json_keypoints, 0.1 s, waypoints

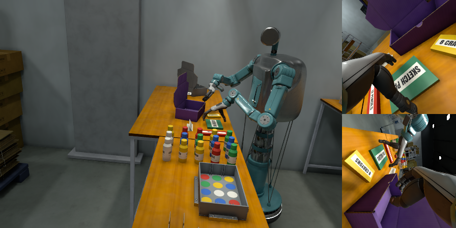R 462 -79 117, 58 17 -80, 5 97 24, 34, tips 15 22 124, 21 71 125, 4 71 125. L 407 132 35, 2 0 -100, -100 1 -2, 96, tips 15 25 115, 21 -119 116, 4 -119 117. Base. Camera 700 1770 658, 0 -94 -34, -100 -2 6
{"right": {"points": [391.9, -98.7, 212.3, 460.4, -105.0, 110.3, 463.3, -52.6, 123.3], "thumb": [14.9, 22.2, 124.4], "index": [20.8, 71.4, 125.0], "middle": [4.2, 71.1, 124.8]}, "left": {"points": [404.8, 131.3, 154.8, 349.4, 132.3, 33.6, 465.3, 131.0, 36.0], "thumb": [15.0, 24.8, 115.4], "index": [21.3, -118.7, 115.8], "middle": [4.2, -119.0, 117.2]}, "base": [0.0, 0.0, 0.000]}

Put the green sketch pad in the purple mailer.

{"right": {"points": [393.3, -99.6, 212.0, 461.5, -105.0, 109.9, 464.3, -53.5, 122.9], "thumb": [15.1, 22.3, 124.5], "index": [20.8, 71.4, 124.9], "middle": [4.3, 71.1, 124.8]}, "left": {"points": [403.5, 131.6, 134.1, 348.4, 133.4, 12.7, 464.3, 130.8, 15.4], "thumb": [15.1, 25.0, 115.3], "index": [21.3, -118.2, 115.7], "middle": [4.2, -118.6, 117.3]}, "base": [0.0, -0.1, 0.001]}
